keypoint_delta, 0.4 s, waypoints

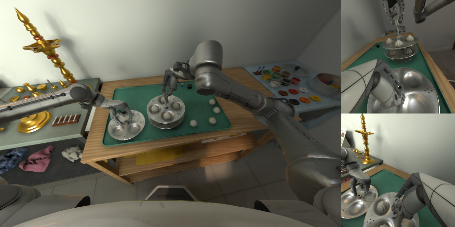R -23 336 394, -37 91 -16, -39 0 92, 6, tips 16 35 134, 17 66 135, 7 48 70, -11 46 62. L -240 499 353, 22 91 -34, -85 0 -53, 18, tips 15 -26 134, 17 -74 135, 7 -47 80, -11 -44 71. Camera 535, 0 77 63, 100 0 0

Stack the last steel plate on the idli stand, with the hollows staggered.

R500550500498500506503500495t500506499i501495498m500500500r500500500 L500501500514500509487500492t501487498i501514497m500500497r500500497
